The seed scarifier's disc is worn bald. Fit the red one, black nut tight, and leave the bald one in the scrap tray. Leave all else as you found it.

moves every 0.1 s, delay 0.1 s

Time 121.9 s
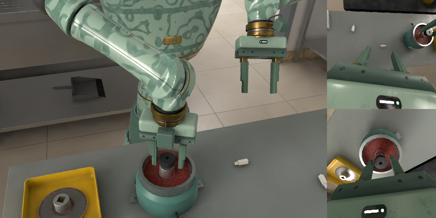C538 R502633371500600500600500501046e445551408 L557613409500582443400500500058e620552473

hold
hold
R500499500500500500460
R500499500500500500460
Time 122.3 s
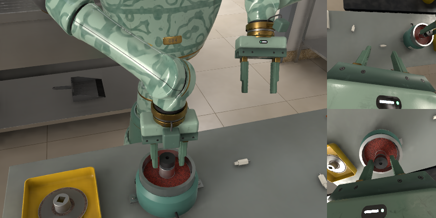C538 R502633371501600500599499512046e445551408 L557613409500582443400500500058e620552473

R500499500500500500462
hold
R501499500500504500500
R501500500500511500500
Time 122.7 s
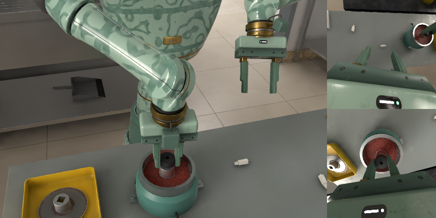C538 R502633371500600500599500512032e445551408 L557613409500582443400500500058e620552473

R501500500500525500500
R501500501500542500500
R501500501500553500500
R502500500500556500500
